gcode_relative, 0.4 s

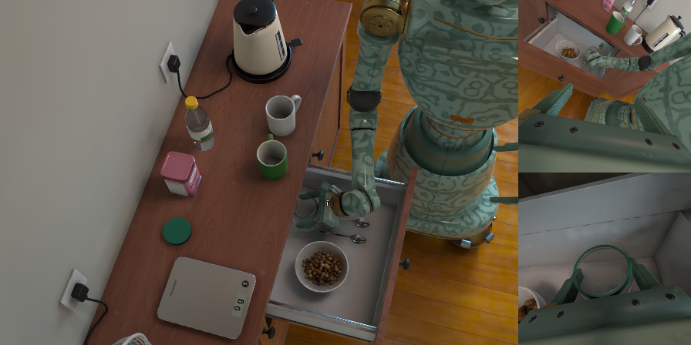R 405 -375 60, 11 -82 -57, -99 -14 1, 81. L 359 89 437, -9 -77 -63, -96 -11 27, 110. Camera 1108 -139 1808, -41 -20 -89, -28 96 -9

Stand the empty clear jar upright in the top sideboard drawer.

T1 G91 G1 X0.3 Y0.0 Z0.3 A-0.1 B0.0 C0.0 S102.7
T2 G91 G1 X-0.1 Y0.0 Z0.0
